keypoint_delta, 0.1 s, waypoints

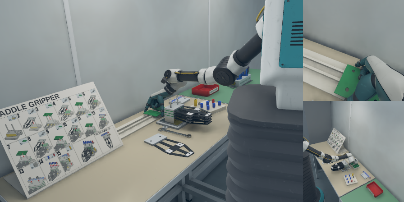R -25 522 1318, -28 91 -32, -77 -1 64, 71, tips 15 -13 123, 15 104 124, 7 43 74, -10 40 66, -22 39 59. Base. Camera 1394, -2 33 94, 100 7 0

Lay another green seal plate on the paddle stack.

R500500501503499495497501501t500500500i500500500m500500499r500500500l500500500 B500500500
